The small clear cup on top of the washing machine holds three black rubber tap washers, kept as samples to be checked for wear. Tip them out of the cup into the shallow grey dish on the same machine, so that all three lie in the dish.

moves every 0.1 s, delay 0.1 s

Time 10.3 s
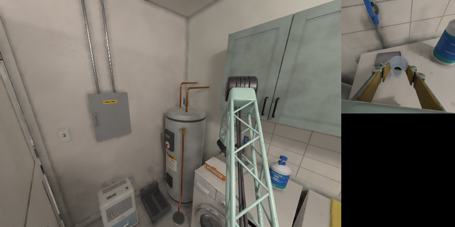C516 R654670470564568536527524407057e580509387

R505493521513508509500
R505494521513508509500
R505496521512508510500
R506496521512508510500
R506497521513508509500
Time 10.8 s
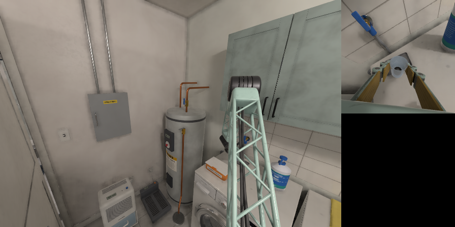C516 R657667481559570540505547412055e582510387

R506498521513508509500
R506499522513508509500
R506500522513509510500
R506501522513508509500
R506502521513508509500
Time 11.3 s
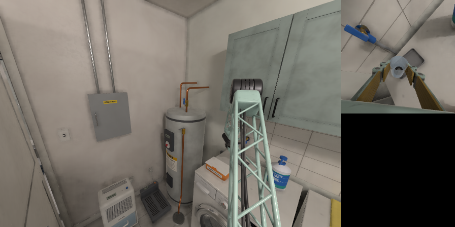C516 R660667493554570546480564426055e586513389

R506502521513508509500
R507504520513508509500
R508505520513508509500
R507505517511507508500
R505504512509505506500
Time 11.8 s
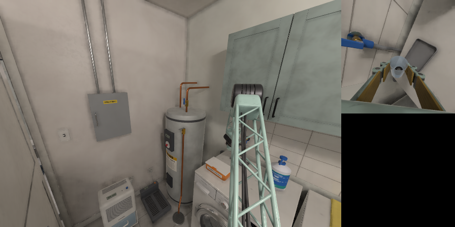C516 R664669503551568553458573447055e590519392

R503503506505503503500
hold
hold
hold
R501501500504502503500
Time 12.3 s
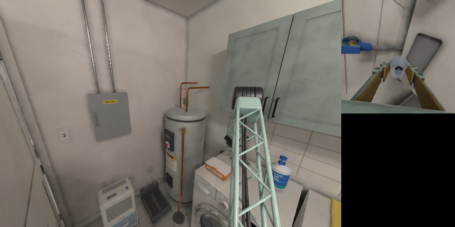C516 R665670506550567555453574453055e591521392

R503502499508504507500
R505504499510505510500
R505506499510505512500
R504508498510505513500
R503509497510504512500
